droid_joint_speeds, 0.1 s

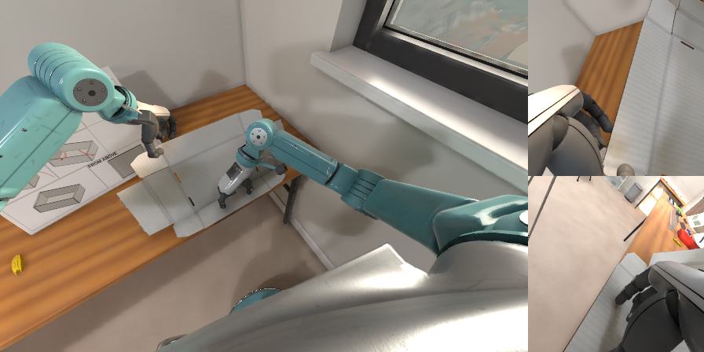R joints 44 19 -42 93 69 -86 -56, 437 -50 16, 0 0 -100, -21 98 0, 49, tips 15 4 124, 15 91 125, 6 44 74. L joints 78 24 -59 96 56 -89 32, 549 76 179, -14 8 -99, -87 46 16, 27, tips 16 -16 107, 17 -73 105, 6 -43 74. Torso joints 263. Base. Camera 151 -27 527, 53 -21 -82, -37 -93 0

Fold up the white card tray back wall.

[0.00, 0.00, 0.00, 0.00, 0.00, 0.00, 0.00, 0.49, 0.000, 0.000, 0.000, 0.000, 0.000, 0.000, 0.000, 0.000, 0.000, 0.00, 0.00, 0.01, 0.01, 0.01, -0.01, 0.01, 0.73, 0.000, 0.000, 0.000, -0.003, -0.014, 0.014, 0.000, 0.000, 0.000, 0.000, 0.000, 0.000, 0.00]
